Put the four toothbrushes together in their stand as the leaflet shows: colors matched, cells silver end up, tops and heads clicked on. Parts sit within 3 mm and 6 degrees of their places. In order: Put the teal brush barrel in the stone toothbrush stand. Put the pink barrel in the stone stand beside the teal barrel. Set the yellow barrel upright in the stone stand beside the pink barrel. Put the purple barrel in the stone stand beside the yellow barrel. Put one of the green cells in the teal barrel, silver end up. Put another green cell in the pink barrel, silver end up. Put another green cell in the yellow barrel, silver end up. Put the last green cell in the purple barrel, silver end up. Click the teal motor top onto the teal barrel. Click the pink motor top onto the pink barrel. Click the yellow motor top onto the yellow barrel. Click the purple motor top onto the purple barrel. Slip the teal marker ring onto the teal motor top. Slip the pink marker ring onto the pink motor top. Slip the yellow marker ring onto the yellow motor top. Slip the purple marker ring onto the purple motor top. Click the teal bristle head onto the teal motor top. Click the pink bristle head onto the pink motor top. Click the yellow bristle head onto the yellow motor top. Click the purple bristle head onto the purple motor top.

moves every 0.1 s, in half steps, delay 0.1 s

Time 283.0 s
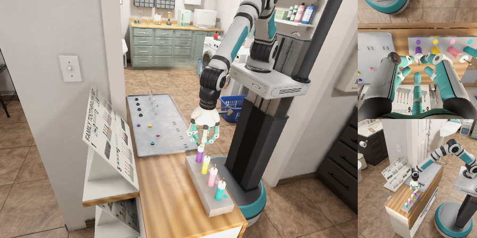C531 R530615410500600500439500421033t500476647i523493647m515520647r485520647l476492647e578489475

R421506555
R419528557
R423538557
R425544557
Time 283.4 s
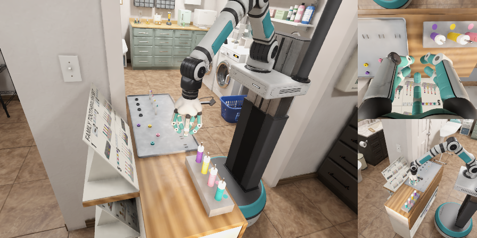C531 R513614420500600500439500421033t500476647i523493647m515520647r485520647l476492647e570491480

R427546554
R427546552
R427548552500498502500
R427550554
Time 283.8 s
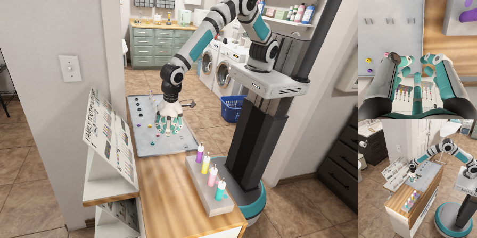C531 R496625431500600500439500421033t500476647i523493647m515520647r485520647l476492647e559499482

R435550550
R452552535
R473548522
R491532511
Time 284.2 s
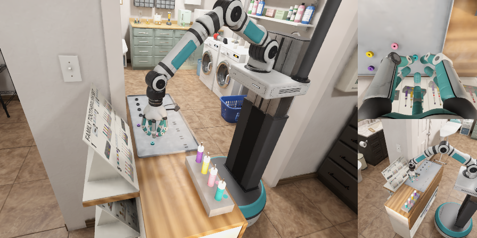C531 R482637441500600500440500420033t500476647i523493647m515520647r485520647l476492647e549510484

R498514504
hold
R502498502
hold
